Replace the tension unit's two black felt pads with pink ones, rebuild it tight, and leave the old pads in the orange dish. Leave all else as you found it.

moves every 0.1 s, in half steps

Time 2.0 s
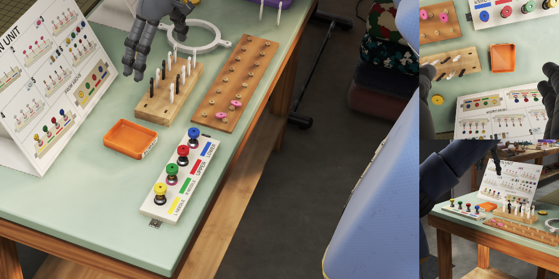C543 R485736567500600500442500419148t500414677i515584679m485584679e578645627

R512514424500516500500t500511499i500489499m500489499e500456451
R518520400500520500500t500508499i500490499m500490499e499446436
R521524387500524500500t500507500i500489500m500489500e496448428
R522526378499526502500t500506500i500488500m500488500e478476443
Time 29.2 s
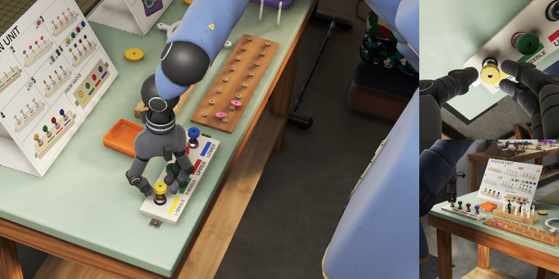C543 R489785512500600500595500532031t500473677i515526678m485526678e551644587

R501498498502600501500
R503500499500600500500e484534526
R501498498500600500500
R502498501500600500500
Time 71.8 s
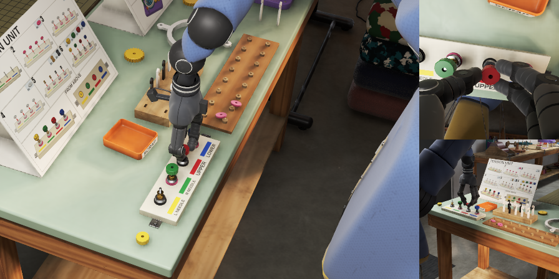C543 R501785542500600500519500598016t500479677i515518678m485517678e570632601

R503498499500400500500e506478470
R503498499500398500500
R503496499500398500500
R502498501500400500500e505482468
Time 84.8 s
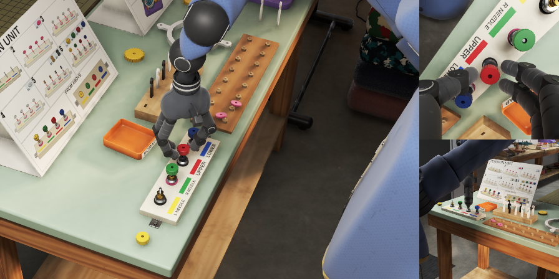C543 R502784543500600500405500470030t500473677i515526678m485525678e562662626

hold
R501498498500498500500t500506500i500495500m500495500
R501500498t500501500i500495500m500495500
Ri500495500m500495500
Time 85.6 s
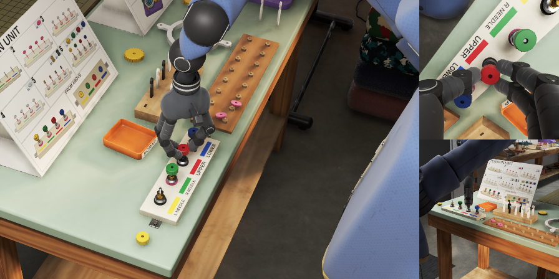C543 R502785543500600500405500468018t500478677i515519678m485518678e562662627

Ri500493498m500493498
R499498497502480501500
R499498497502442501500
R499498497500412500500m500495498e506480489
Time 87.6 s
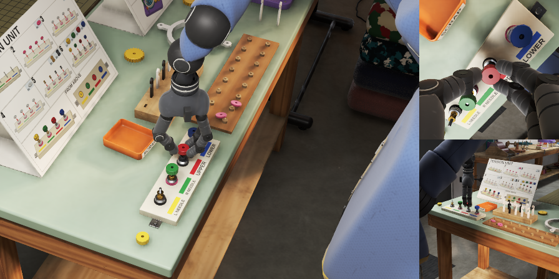C543 R501784543500600500598500519016t500479677i515518678m485517678e568640609

R503498499500400500500e506476477
R503496499500400500500
R503498499500402500500e507478475
R503498499500402500500
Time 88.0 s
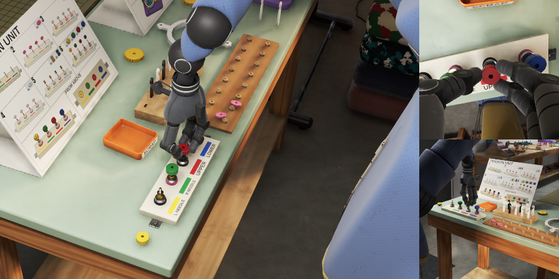C543 R501784542500600500553500585016t500479677i515518678m485517678e569635604

R503496499500400500500e508478473
R501498498500400500500
R501498498500402500500e506478470
R502498501500400500500
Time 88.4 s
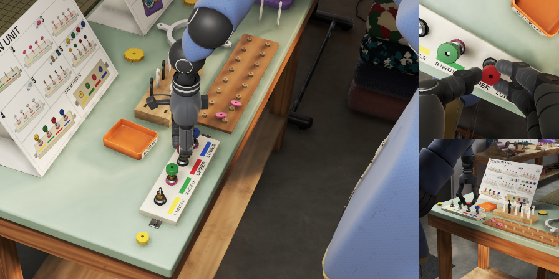C543 R502784542500600500483500599016t500480676i515518678m485517678e571630598

R500496500500400500500
R500498500500402500500e505482468
R501498498500426500500
R501496498500466500500
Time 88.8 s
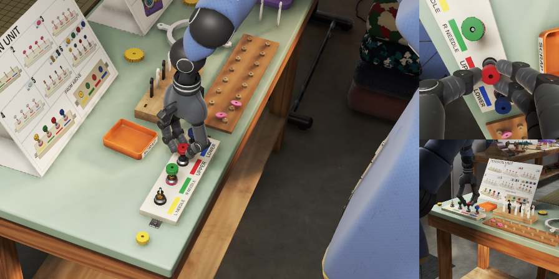C543 R502784543500600500428500570016t500480677i515518678m485517678e573625591

hold
R499498497i500492497
Rt500509497i500493497
R499496497
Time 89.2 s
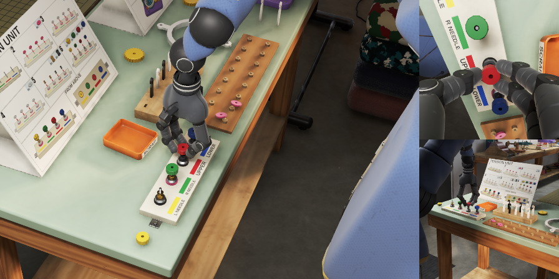C543 R502784543500600500423500564016t500480677i515518678m485517678e573625591

R499492497
R499488497
R501488498
R501488498
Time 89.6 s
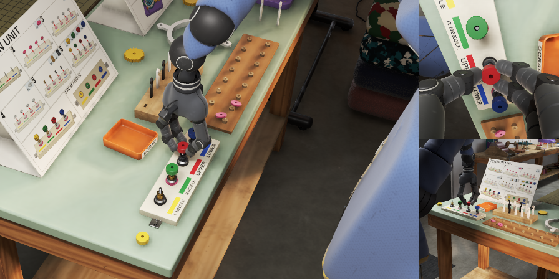C543 R502783543500600500423500564016t500480677i515518678m485517678e574624591

R499488497t500508498i500494498m500496499
R499490497t500506498i500495498m500497499
hold
hold
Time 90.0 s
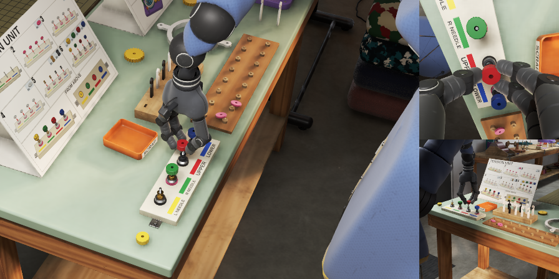C543 R502781543500600500423500564016t500480677i515519678m485518678e575624591

R501496496
R501488496
R501478498
R501470498
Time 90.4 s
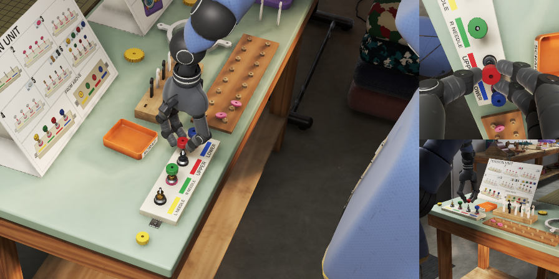C543 R502778543500600500423500564016t500480677i515519678m485518678e576623591

R499468496500502500500
R491466488500512500500
R482466479500522500500
R470474466501530498500e482502479
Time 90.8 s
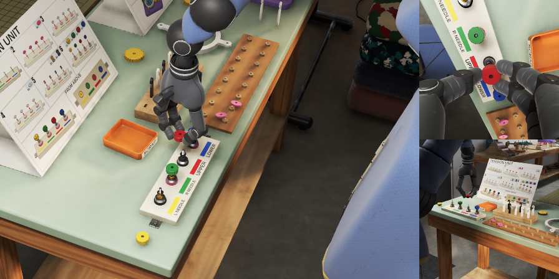C543 R500772541500600500429500570016t500480677i515519678m485518678e579621591

R457484453501536498500
R442492437500544500500t500508497i500493498m500495498
R431496426502554501500t500509497m500494498
R426500423502560501500i500492497
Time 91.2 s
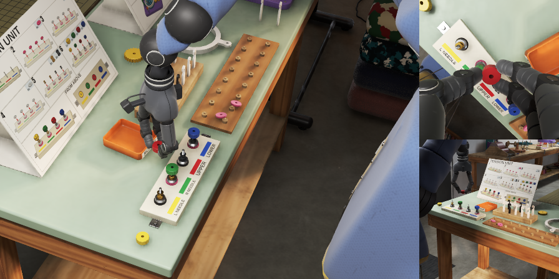C543 R486770527501600500460500592016t500480677i515519678m485518678e569625583

R424504420499560502500
R425512418499560502500e428550453
R428524423499560502500
R437544433501556503500
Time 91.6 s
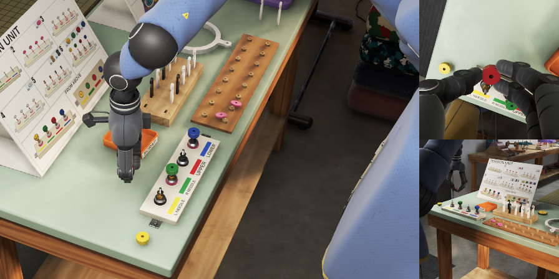C543 R472773513501600500498500600016t500480677i515519677m485518678e554635573

R452560449501552503500
R472568467501548503500
R485568482499540502500
R496566494499524502500
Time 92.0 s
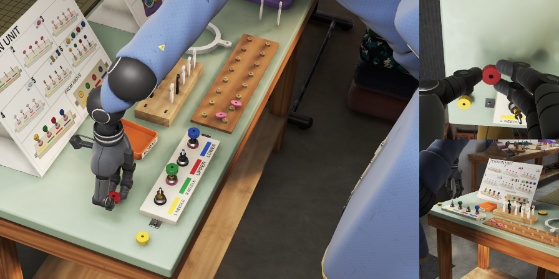C543 R464789505501600500535500594016t500480677i515519677m485518678e541649570

R500556500
R504542499
R503526499t500506498i500494498m500496499
R503512499
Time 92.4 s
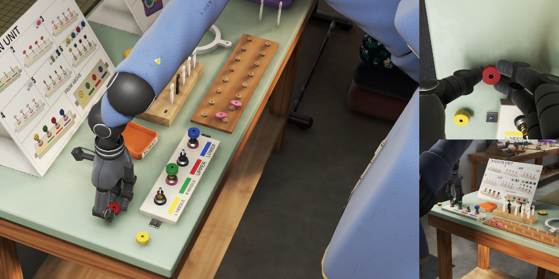C543 R464797505500600500536500593016t500480677i515519678m485518678e537655570

hold
R503500499m500495498
Rt500507497i500493498
Rt500506498i500494498
Rt500502500i500498500m500499500
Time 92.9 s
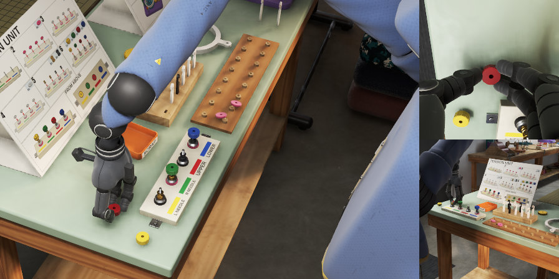C543 R464797505500600500536500593017t500480677i515519678m485518678e537656571

Rt500499500i500501500m500501500
Rt500498500i500502500m500503500
Rt500496500i500503500m500504500
Rt500495500i500504500m500505500
Rt500490500i500509500m500509500
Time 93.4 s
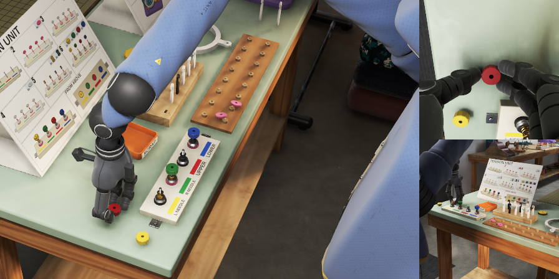C543 R465797505500600500536500593024t500476676i515523678m485523678e537656571

Rt500490500i500510500m500507500
Rt500491500i500510500
Rm500503500
Rt500499500i500502500
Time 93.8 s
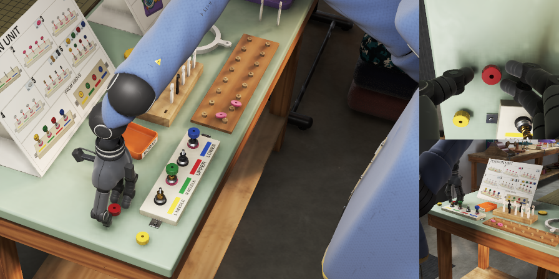C543 R465797505500600500536500593042t500466676i515532678m485528678e537656571

Rt500503500i500497500m500498500
Rt500508498i500493499m500494499
Rt500510498i500492499m500492499
R501494498t500509498i500493499
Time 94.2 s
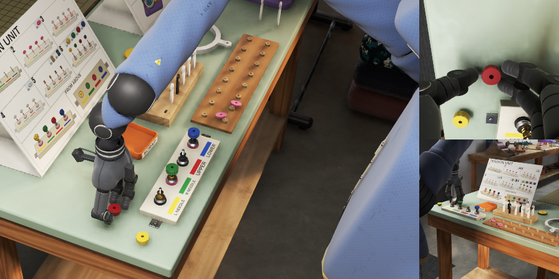C543 R465797505500600500536500593027t500475675i515526677m485523677e537656571

R501480498t500497502i500502501m500505501
R503462499
R503448499
R502440501e521468495
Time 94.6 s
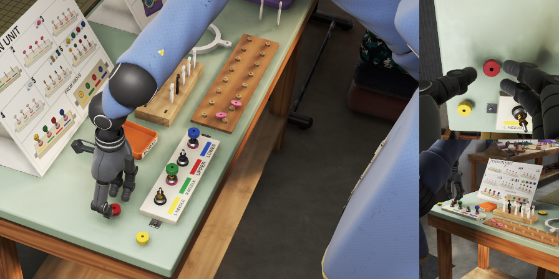C543 R465789505500600500536500593035t500471677i515528678m485528678e539652571

R500434500e524464494
R504434501500504500500e524468498
R514436514500522500500
R530438530500540500500
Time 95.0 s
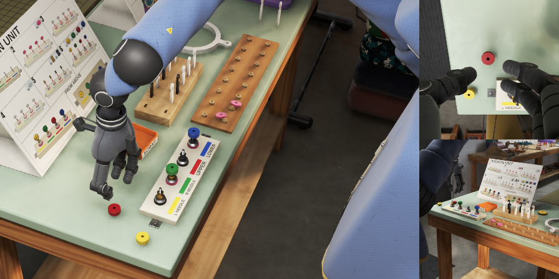C543 R466776507499600500545500589035t500471677i515528678m485528678e546644572

R550452550500554500500
R568468567501562498500
R577484576501564498500
R579492577501564498500e545504599
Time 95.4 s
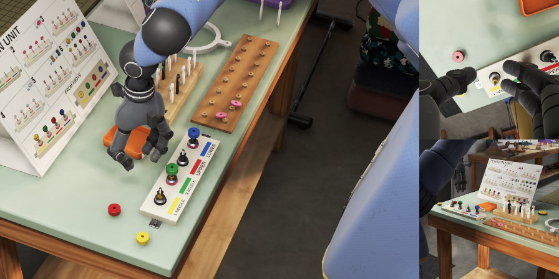C543 R478770519499600500576501565036t500470677i515528678m485528678e555642590

R579498577501566498500e549506596
R577498576501566498500e550508592
R571498568501558498500e547510583
R561498560501552498500e543510570
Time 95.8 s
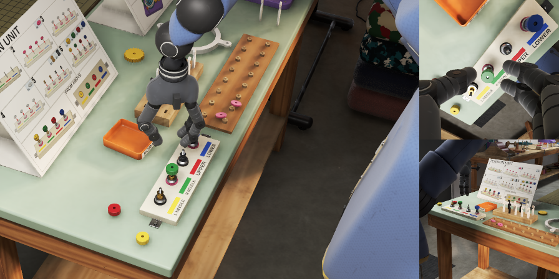C543 R496770537499600500598501520036t500471677i515528678m485528678e566643611

R546500544501540496500
R532500530501528496500
R517500512501514498500
hold
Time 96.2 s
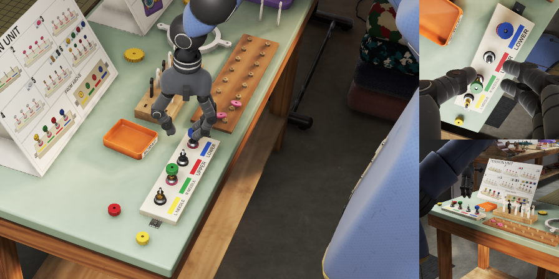C543 R502770543500600499600500502036t500471677i515528678m485528678e572644619

hold
hold
Rt500496501i500503501m500503501
Rt500485505i500518505m500518505
